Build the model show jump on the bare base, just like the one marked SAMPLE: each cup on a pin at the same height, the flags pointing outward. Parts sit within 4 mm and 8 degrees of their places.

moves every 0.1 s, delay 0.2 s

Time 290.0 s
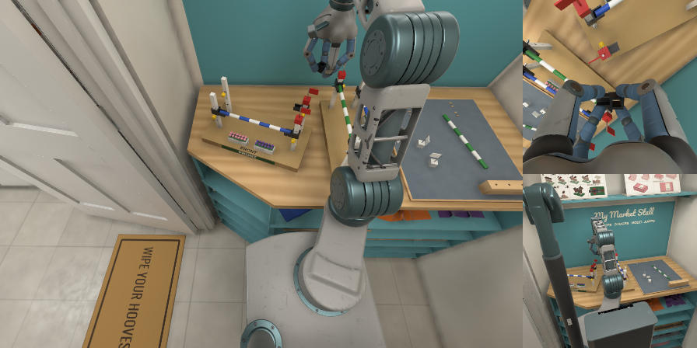C561 R537609402500600500500500600033t500476657i527500658m500528658r474500657e545554331

R435509509500488500500i493502497r505502498e467510518
R436510509500489500500i493502497r505502498
R436511509500489500500i493502497r505502498
R435511509501490500500i493502497r505502498
R437511509501492500500i493502498r505502498
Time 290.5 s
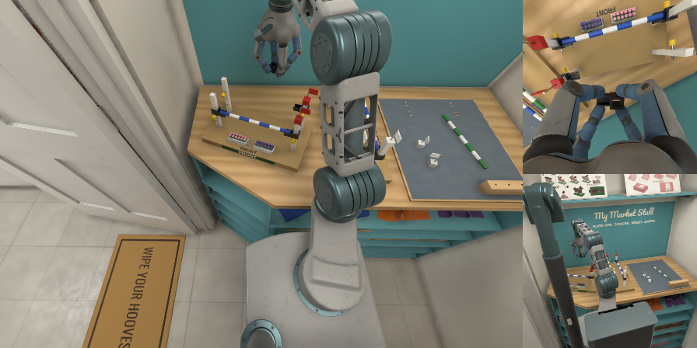C561 R503614407500600499477501597033t500476657i527500658m500528658r474500657e526560341

R444510508501493500500i493502498r505502498
R453509507500493500500i493502498m501493498r505502498
R469505504500494501500t500503499i493502497m501493498r505502498
R483503502501495501500i493502497r505502498
R495500501i493502497m501493497r505502498
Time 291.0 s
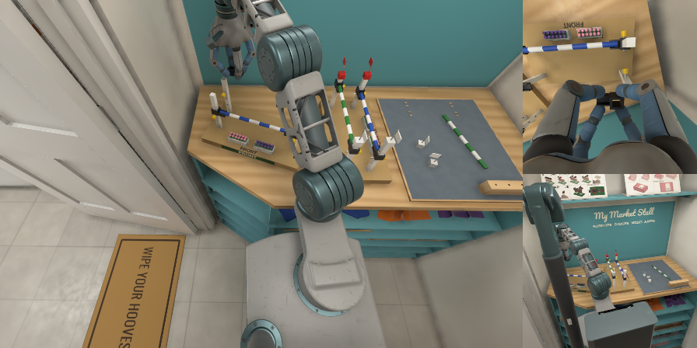C561 R473619410501600499463501593033t500476657i527500658m500528658r475500657e506572350

R499500501i493502497m501493497r505502498
Ri493502497m501493497r505502498
Ri493502497r505502498
Ri493502498m501493498r505502498
Ri493502498m501493498r505502498
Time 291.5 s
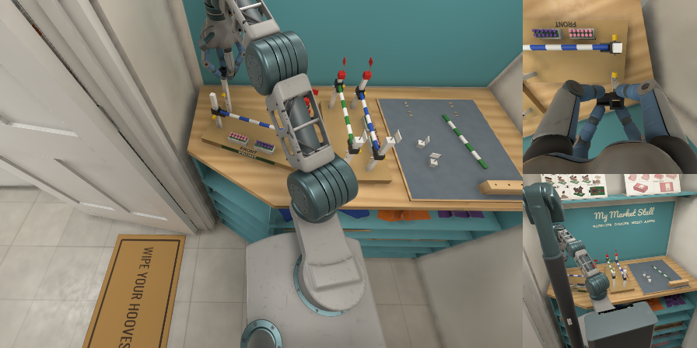C561 R470619411500600500460500592033t500476657i527500658m500528658r475500657e505572350

Ri493502498m501493498r505502498
Ri493502497m501493497r505502498
Ri493502497m501493497r505502498
Ri493502497m501493497r505502498
Ri493502497m501493497r505502498
R499501498i493502498m501493498r505502498
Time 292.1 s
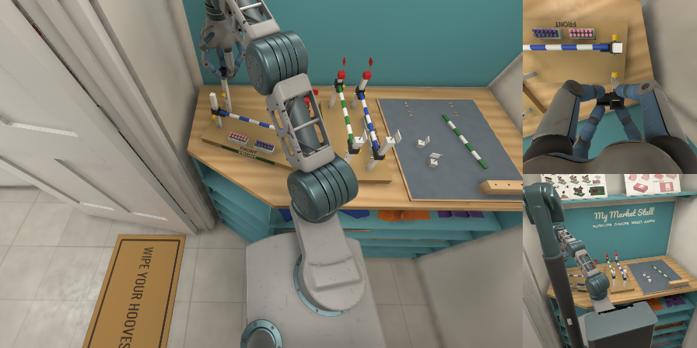C561 R470619411500600500460500592033t500476657i527500658m500528658r475500657e505572350

R499503497i493502498m501493498r505502498
R499504497500501500500i493502498m501493498r505502498
R499504498i493502497m501493497r505502498
R499504499t500502499i493502497m501493497r505502498
R500504499i493502497m501493497r505502498
R500504500i493502497m501493497r505502498
